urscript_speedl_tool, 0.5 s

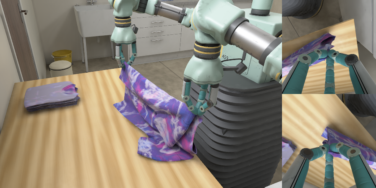R -66 326 834, 0 100 0, 54 0 -84, 1, tips 0 -5 147, 8 5 146, -9 6 146. L 152 322 496, 1 100 0, 53 0 -85, 0, tips 0 6 148, 8 -7 147, -7 -1 146. Base. Camera 509, 0 49 87, 100 0 0

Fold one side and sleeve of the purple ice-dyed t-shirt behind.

speedl(in_tool([0.020, 0.000, -0.006, 0.00, 0.00, 0.02]), a=5) # right
rq_move(213) # right
set_thumb([0.000, 0.000, 0.000]) # right
set_index([0.000, 0.000, 0.000]) # right
set_middle([0.000, 0.000, 0.000]) # right
speedl(in_tool([0.030, 0.003, 0.003, -0.01, -0.02, -0.02]), a=5) # left
rq_move(211) # left
set_thumb([0.000, 0.000, 0.000]) # left
set_index([0.000, 0.000, 0.000]) # left
set_middle([0.000, 0.000, 0.000]) # left
set_base([0.000, 0.000, 0.000])
